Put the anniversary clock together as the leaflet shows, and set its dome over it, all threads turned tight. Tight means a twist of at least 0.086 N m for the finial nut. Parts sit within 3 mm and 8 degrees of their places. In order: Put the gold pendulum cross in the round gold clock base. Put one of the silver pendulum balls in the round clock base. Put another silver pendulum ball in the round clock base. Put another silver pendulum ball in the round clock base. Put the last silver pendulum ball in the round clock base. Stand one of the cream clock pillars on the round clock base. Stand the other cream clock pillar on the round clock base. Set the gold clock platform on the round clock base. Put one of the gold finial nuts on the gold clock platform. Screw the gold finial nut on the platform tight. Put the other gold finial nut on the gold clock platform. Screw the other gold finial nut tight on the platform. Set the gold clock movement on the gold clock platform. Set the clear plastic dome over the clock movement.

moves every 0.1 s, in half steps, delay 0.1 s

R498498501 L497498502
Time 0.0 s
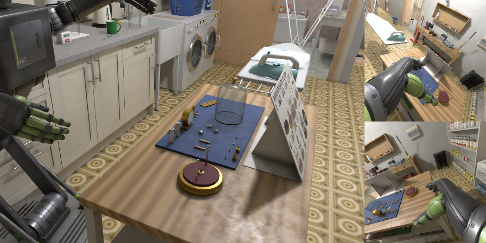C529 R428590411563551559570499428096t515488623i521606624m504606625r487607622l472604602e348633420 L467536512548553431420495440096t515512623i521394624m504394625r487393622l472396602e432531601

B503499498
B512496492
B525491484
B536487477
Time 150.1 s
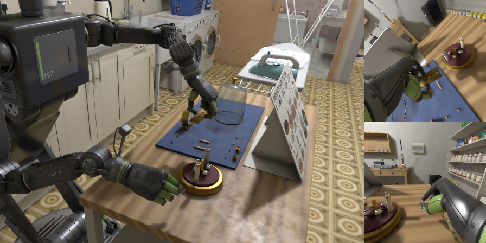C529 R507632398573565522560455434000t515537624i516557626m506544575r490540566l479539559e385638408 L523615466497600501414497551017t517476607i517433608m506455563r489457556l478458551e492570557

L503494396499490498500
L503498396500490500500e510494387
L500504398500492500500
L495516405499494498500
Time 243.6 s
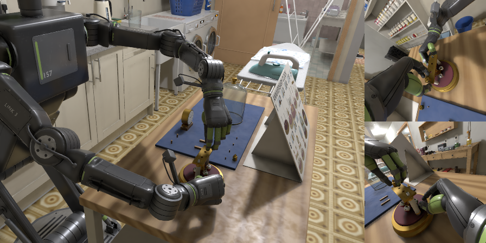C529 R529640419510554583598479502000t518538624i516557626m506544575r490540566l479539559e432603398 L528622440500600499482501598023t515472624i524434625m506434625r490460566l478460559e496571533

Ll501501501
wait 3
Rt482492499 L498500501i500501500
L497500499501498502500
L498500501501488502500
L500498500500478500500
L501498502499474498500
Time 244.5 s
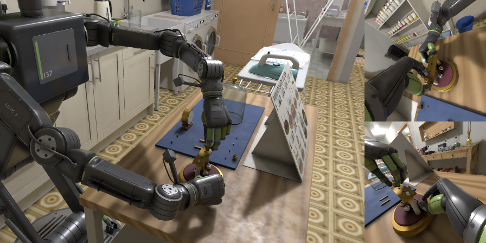C529 R529640419510554583598479502000t518537624i516557626m506544575r490540566l479539559e432603398 L528622440499600500478500598022t515472624i524435625m506434625r490460566l479461560e496570533

L498498501500474500500
Rt482493500 L498498501500484500500
hold
hold
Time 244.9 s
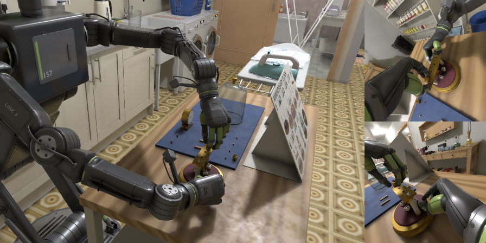C529 R529640420510554583598479502000t518538624i516557626m506544575r490540566l479539559e432603398 L528622440500600499462501593022t515472624i524435625m506434625r490460566l479461560e496569535

hold
Lt500495500i500505500m500505500
hold
Li500505500m500505500
Lt500496500i500505500m500505500
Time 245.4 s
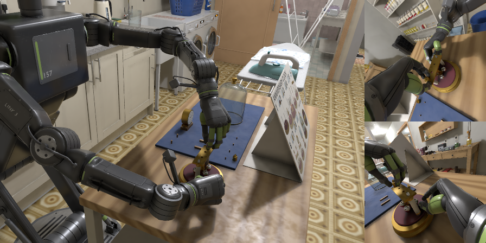C529 R529640419510554583598479502000t518538624i516557626m506544575r490540566l479539559e432603398 L528622440500600499462501592014t515468624i524439626m506438625r490460566l479461560e496568535

Lt500496500m500505500
Rt481493500 Lt500498500i500501500m500502500
L501500502t501490496i499506497m500504497r500500499l500500499
Lt502480492i498511496m500509495r500500497l500500497
Lt502477490i498512495m499510494l501500497
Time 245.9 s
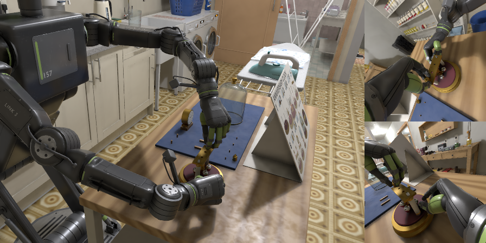C529 R529640419510554583598479502000t518538625i516557626m506544575r490540566l479539559e432603398 L528622440500600499462501593009t515465624i524441626m506441625r490460566l479461560e496568535

Lt502476490i497513495m499511495r500500497
Lt503475489i497513494m499511494r500500497l501499497
Lt503474488i496515494m500512494
Rt481492499 Lr500500497
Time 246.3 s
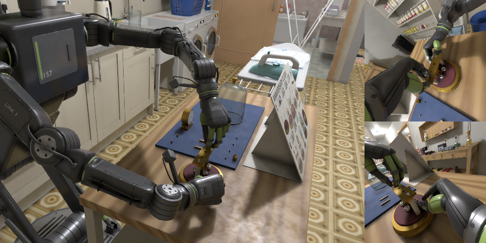C529 R529640419510554583598479502000t518538625i516557626m506544575r490540566l479539559e432603398 L528622440500600499462501593005t515463623i524443625m505443624r490460562l479461555e496569535

Lt503475489i497514495m500511495r500500497l500500498
hold
Lt502477490m499510495r500499497l500500498
Rt481492499 Lt502479491i497513495m499510496l500499498
Lt502480492i497512495m500509496
Lt502481493i497511496m500508497r499499499
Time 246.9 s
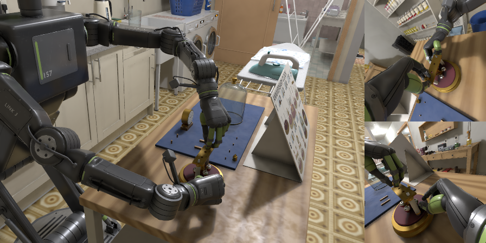C529 R529640419510554583598479502000t518538624i516557626m506544575r490540566l479539559e432603398 L528622440500600499462501593006t515463624i524443625m505443624r490459557l479460552e496569535

Lt501482493m500507497l500499499
L500498500500506500500t501483494i498510496r499499499
L501500502500520500500m500506497r500499499
L501500502500532500500t501484494r500498499
L500500500501540502500
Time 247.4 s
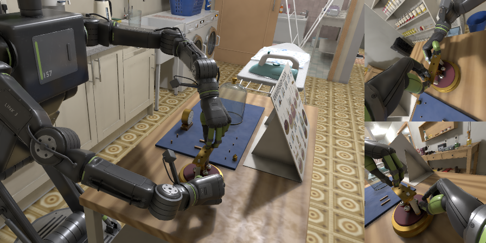C529 R529640420510554583598479502000t518538624i516557626m506544575r490540566l479539559e432603398 L528622440500600499468501595006t516464624i524442625m506443625r490458556l478458551e496569535

Rt481492500 L500500500503544501500
L500500500500546500500t499482493i497512495m500506497
L500500500500548500500t498481492i497513495m500507497
L498500501500548500500t497480492
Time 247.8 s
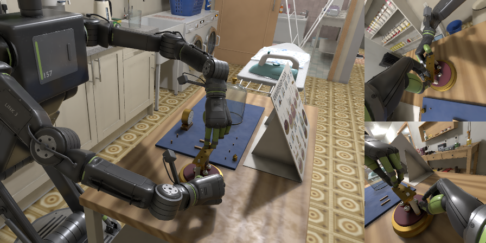C529 R529640419510554583598479502000t518537624i516557626m506544575r490540566l479539559e432603398 L528622440500600500499500600005t518463624i524442626m506444624r490457556l478458551e496573530

L498500501500544500500i497514494
L498500501502538499500i497515494
Rt481493499 L498498501502528499500t496480492m500505498
L498498501502514499500t495481492
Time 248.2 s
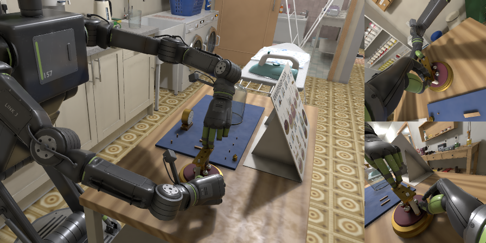C529 R529640419510554584598479502000t518537625i516557626m506544575r490540566l479539559e432603398 L529622440499600499531501595004t519463624i524441626m505446624r490457556l478458551e495574522

Le499494494
Lt493482492m501503498
Rt481493499 L498500501500500500500t493483493i497514495
Lt492484493
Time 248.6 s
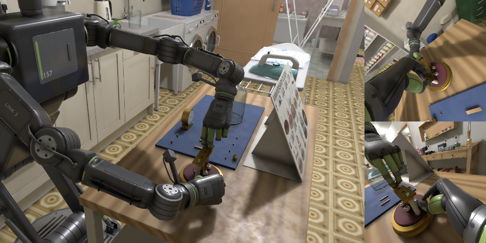C529 R529640419510554583598479502000t518537624i516557626m506544575r490540566l479539559e432603398 L529622440500600500537500593004t520462623i524441626m505446624r490457556l478458551e495573520

Lt496492497i498507497m500502499
Lt501500500i500501500m499500500
Lt500502500i500498500m500498500
Rt481494500 Lt500504500i500496500m500496500
Lt498507500i499494499m501491500r500501502l500501501
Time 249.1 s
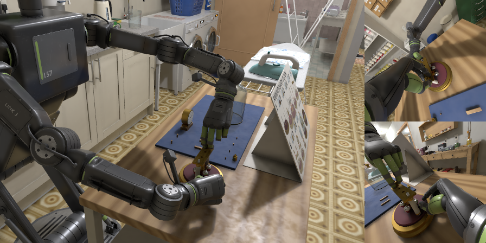C529 R529640420510554583598479502000t518537624i516557626m506544575r490540566l479539559e432603398 L529622440500600500537501593007t520464624i525439626m505445624r490457556l478458551e495573520

Lt496508500m501490501r500504504l500502505
Lt496505501i500498500m501491502r500501505l500501504
Lm501497501r500501503l501502504
Lr500499504l501501504
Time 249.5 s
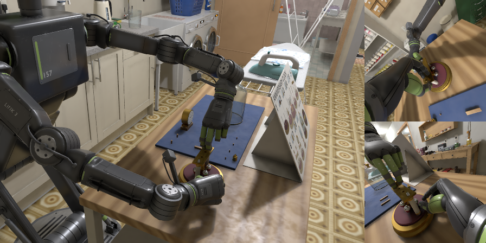C529 R529640419510554583598479502000t518538625i516557626m506544575r490540566l479539559e432603398 L528622440500600500537500593022t517471624i524434625m506434625r490460559l478460554e495573520

L500498500t499500500l501501504
Rt481492499 Lm500501500r500499503l500499503
Lr500500502l500500502
hold
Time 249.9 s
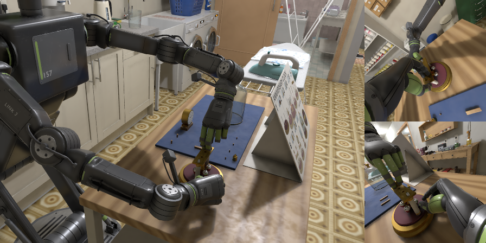C529 R529640419510554583598479502000t518538625i516557626m506544575r490540566l479539559e432603398 L528622440500600500537500593022t516472624i524435626m506434625r490459563l479461558e495573520

Lr500501501
Lr500501501
hold
Lr500501501
hold
Rt481492499
hold
L501488502t500502500i500498500m500498500
L498466501
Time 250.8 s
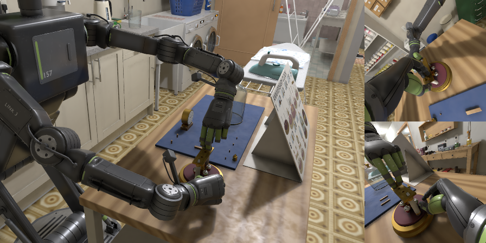C529 R529640419510554583598479502000t518537624i516557626m506544575r490540566l479539559e432603398 L528622440500600500537500593022t515472624i524435626m506434625r490460566l478461560e495573520

L501454502500494500500
L505458504500484500500
L511468507500474500500
L516480511500466500500e505484532
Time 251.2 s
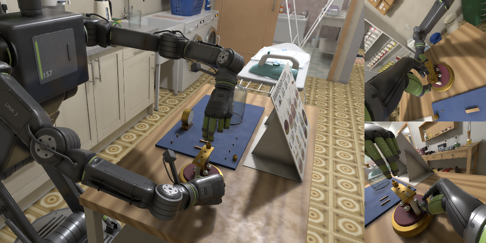C529 R529640420510554583598479502000t518537624i516557626m506544575r490540566l479539559e432603398 L529614441500600500529500596026t515474624i524433626m506433625r490460566l478461560e495570522

L520490514500462500500e504484535
L520500514500462500500
Rt481493499 L519504512498462501500
L519506512500462500500
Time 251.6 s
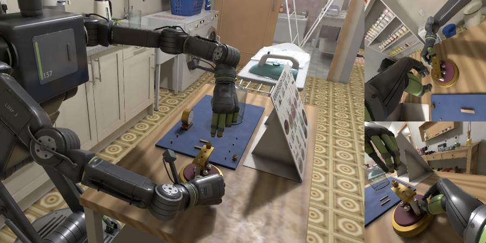C529 R529640420510554583598479502000t518537624i516557626m506544575r490540566l479539559e432603398 L533612443500600500501500600026t515474624i524433626m506433625r490460566l478461560e496567529

L518506510500464500500
L515508510500464500500
Rt481493500 L515508510500462500500
L514508508500462500500
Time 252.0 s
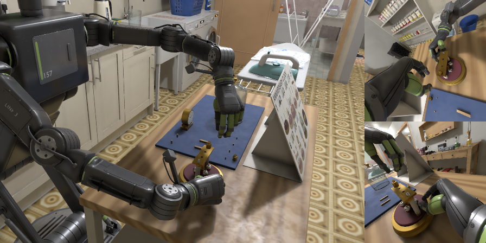C529 R529640420510554583598479502000t518537624i516557626m506544575r490540566l479539559e432603398 L537614446499600500474500596026t515474624i524433626m506433625r490460566l478461560e496566534

L514508508500462500500e501486506
L514510508500462500500e498484508
L512510509500462500500
L514508508500462500500
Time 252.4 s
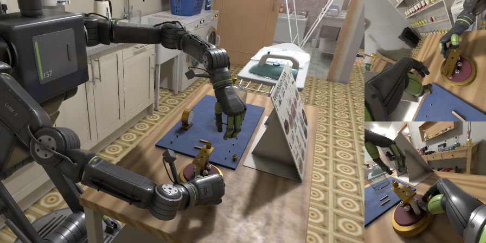C529 R529640419510554583598479502000t518538624i516557626m506544575r490540566l479539559e432603398 L540616447499600500447499585026t515474624i524433626m506433625r490460566l478461560e496564537

L514510508500462500500
Rt480493499 L511510507500462500500
L511510507500462500500
L513510506500462500500
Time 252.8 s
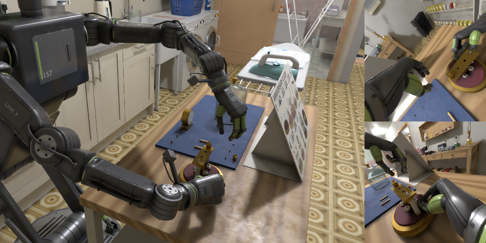C529 R529640419510554583598479502000t518538624i516557626m506544575r490540566l479539559e432603398 L543618449499600500425499566026t515474624i524433626m506433625r490460566l478461560e496563536

L511510507500462500500
L511512507500462500500
L511512507500462500500e500496477
L511512507500462500500
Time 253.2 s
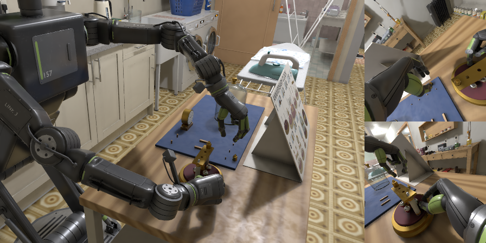C529 R529640420510554583598479502000t518538624i516557626m506544575r490540566l479539559e432603398 L546621451499600500409499542026t515474624i524433626m506433625r490460566l478461560e496563533

L514510508500462500500
L511512507500462500500
L511514507500462500500
L511516507500464500500
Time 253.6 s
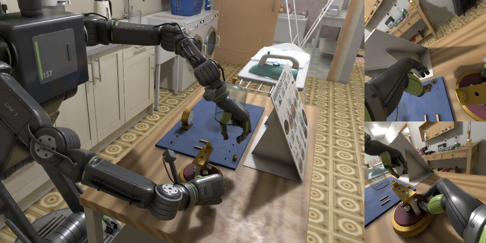C529 R529640420510554583598479502000t518538624i516557626m506544575r490540566l479539559e432603398 L549624452499600500401499515026t515474624i524433626m506433625r490460566l478461560e496563528

L512516509500462500500
L511516507500462500500
Rt481493499 L510518506500464500500e496508458
Re500504504 L511520507501464502500e492508456
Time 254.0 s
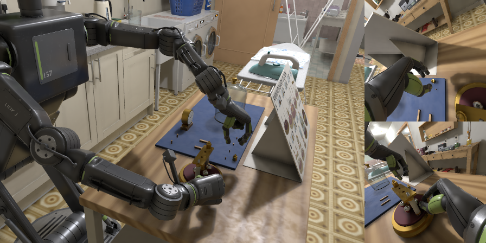C529 R529640420510554583598479502000t517538624i516557626m506544575r490540566l479539559e432603398 L551628454499600499401499486026t515474624i524433626m506433625r490460566l478461560e496566521

L510522508500464500500
L509524507500464500500
L508530505502472499500
L505534501500486500500
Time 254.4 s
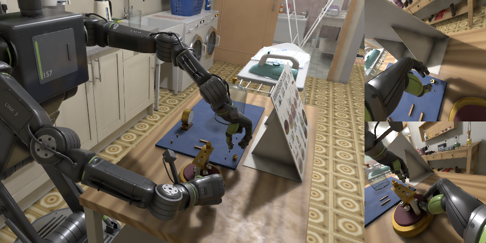C529 R529640420510554583598479502000t518538624i516557626m506544575r490540566l479539559e432602398 L553633455498600499408498460026t515474624i524433626m506433625r490460566l478461560e494568513

L504530502500494500500
L501514502
hold
Rt481493500
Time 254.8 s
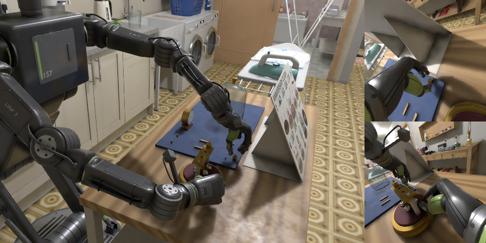C529 R529640420510554583598479502000t518538624i516557626m506544575r490540566l479539559e432603398 L554638455498600500410499456026t515474624i524433626m506433625r490460566l478461560e492572509

hold
L501502502
L500506504
L500508504500502500500
L500510504
L500510504
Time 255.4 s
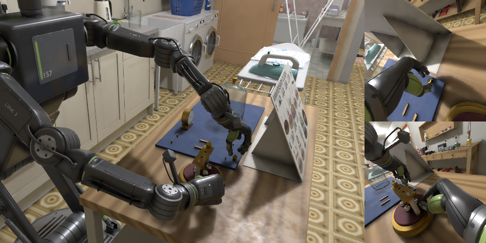C529 R529640419510554583598479502000t518538625i516557626m506544575r490540566l479539559e432603398 L554639456499600500410499457026t515474624i524433626m506433625r490460566l478461560e492573509

L502510503
Rt481492499 L501510502
L498510501
L500510500
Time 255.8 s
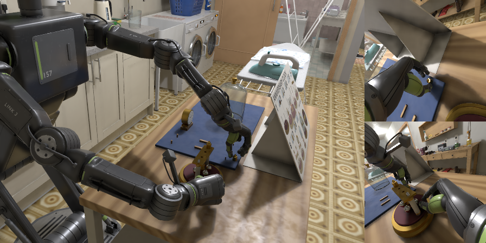C529 R529640419510554583598479502000t518538625i516557626m506544575r490540566l479539559e432603398 L554642456499600500410499457026t515474624i524433626m506433625r490460566l478461560e492574509

L500510500
Rt481492499 L500510500
L501510502
L499510503
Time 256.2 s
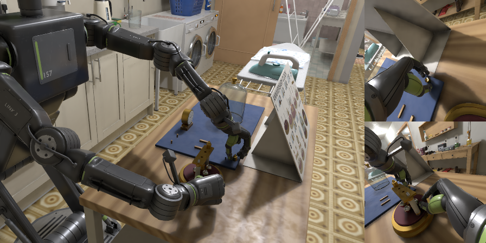C529 R529640419510554583598479502000t518538624i516557626m506544575r490540566l479539559e432603398 L554644456499600500410499457026t515474624i524433626m506433625r490460566l478461560e492576509

L499510503
L501510502
L500500500
hold
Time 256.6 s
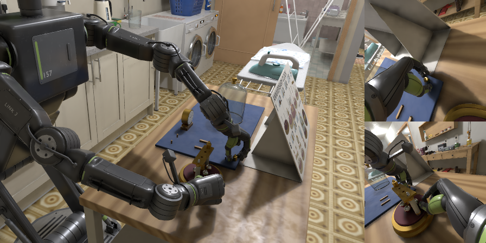C529 R529640420510554583598479502000t518538624i516557626m506544575r490540566l479539559e432603398 L554645456499600500410499457026t515474624i524433626m506433625r490460566l478461560e491577508

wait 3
Rt481492500
Lt500495500i500506500m500505500
L499500503
Lt500495500i499506500m500505500
